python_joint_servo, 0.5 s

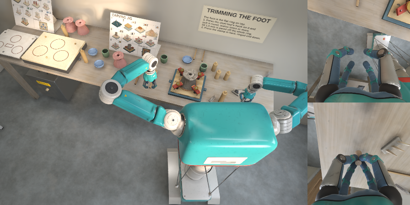R joints 61 72 -70 128 78 -80 116, 354 -280 65, 0 0 -100, 69 -73 0, 10, tips 0 -12 123, 10 0 123, 0 11 123, -12 0 123. L joints 122 97 -112 124 -70 81 -2, 355 375 248, 0 0 -100, 69 -72 0, 36, tips 0 25 123, 25 0 123, 0 -25 124, -24 0 123. Torso joints 393. Base. Camera -386 348 1256, 52 0 -86, 0 -100 0
right.servo_j([1.060, 1.257, -1.214, 2.236, 1.362, -1.395, 2.028])
right.gripper.move(0.010)
right.move_thumb(0.000, -0.012, 0.123)
right.move_index(0.010, 0.000, 0.123)
right.move_middle(0.000, 0.011, 0.123)
right.move_ring(-0.012, 0.000, 0.123)
left.servo_j([2.125, 1.691, -1.953, 2.166, -1.216, 1.417, -0.042])
left.gripper.move(0.036)
left.move_thumb(0.000, 0.025, 0.123)
left.move_index(0.025, 0.000, 0.123)
left.move_middle(0.000, -0.025, 0.124)
left.move_ring(-0.024, 0.000, 0.123)
torso.move(0.393)
base.move(0.000, 0.000, 0.000)

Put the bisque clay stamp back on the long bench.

right.servo_j([1.022, 1.227, -1.238, 2.207, 1.305, -1.368, 2.025])
right.gripper.move(0.000)
right.move_thumb(0.000, -0.006, 0.119)
right.move_index(0.000, 0.000, 0.117)
right.move_middle(-0.001, 0.001, 0.117)
right.move_ring(0.000, 0.000, 0.117)
left.servo_j([2.125, 1.692, -1.953, 2.168, -1.217, 1.416, -0.041])
left.move_index(0.024, 0.000, 0.123)
left.move_middle(0.000, -0.024, 0.123)
